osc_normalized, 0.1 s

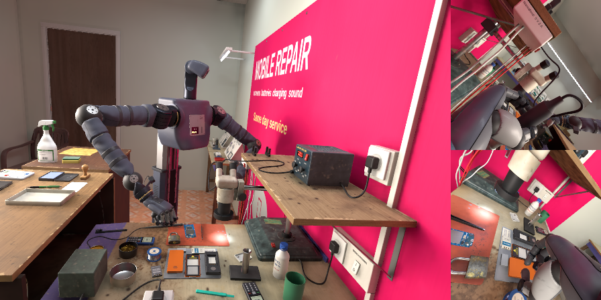R 380 -431 108, 16 7 -98, 90 39 18, 0, tips 17 36 106, 18 58 108, 6 43 74, -10 41 66, -21 39 60. L 343 -37 195, -29 -96 8, -95 27 -15, 25, tips 16 -27 124, 24 -66 125, 7 -66 125, -11 -42 56, -22 -42 51. Base. Camera 1062 -1046 630, -56 80 -21, 80 59 9

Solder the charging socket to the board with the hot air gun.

[0.000, 0.000, 0.000, 0.000, 0.000, 0.000, 1.00, 0.000, 0.000, 0.000, 0.000, 0.000, 0.000, 0.000, 0.000, 0.000, 0.000, 0.000, 0.000, 0.000, 0.000, 0.000, -0.004, 0.081, 0.049, 0.063, -0.037, -0.003, 0.80, 0.000, 0.000, 0.000, 0.000, 0.000, 0.000, 0.000, 0.000, 0.000, 0.000, 0.000, 0.000, 0.000, 0.000, 0.000, 0.000, 0.000, 0.000]
